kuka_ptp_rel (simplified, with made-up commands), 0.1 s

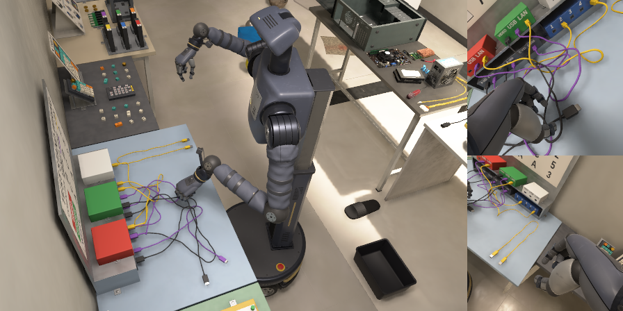R joints -23 53 41 121 87 -84 -13, 366 -397 289, -7 18 -98, 90 43 1, 12, tips 15 27 125, 15 66 126, 6 43 74, -10 40 66, -21 39 59. L joints -4 20 -39 117 -17 -79 59, 400 114 54, 2 -6 -100, -97 -25 -1, 19, tips 14 -23 124, 15 -71 125, 7 -43 74, -10 -40 66, -21 -39 59. Torso joints 820. Base. Camera 391 1131 1423, -12 -66 -74, -99 12 5

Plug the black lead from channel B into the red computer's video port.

R: GRIP(12.2)
L: PTP_REL {A1 -0.07, A2 -0.12, A3 -0.14, A4 -0.61, A5 -0.30, A6 0.44, A7 0.10}
L: GRIP(18.9)
